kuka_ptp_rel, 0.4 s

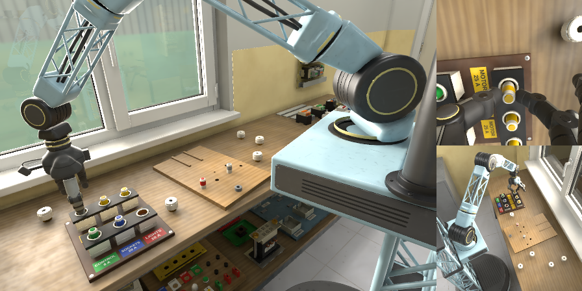R joints -37 53 -4 85 5 43 49, 692 435 96, 0 0 -100, 95 -32 0, 16, tips 0 -21 175, 30 98 176, 0 18 178, -30 98 175. Torso joints 551. Camera -50 644 544, 60 -69 -41, -77 -64 -5

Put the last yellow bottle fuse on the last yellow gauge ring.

PTP_REL {A1 0.10, A2 1.27, A3 0.08, A4 -0.36, A5 0.09, A6 -0.90, A7 -0.10}
GRIP(0.5)
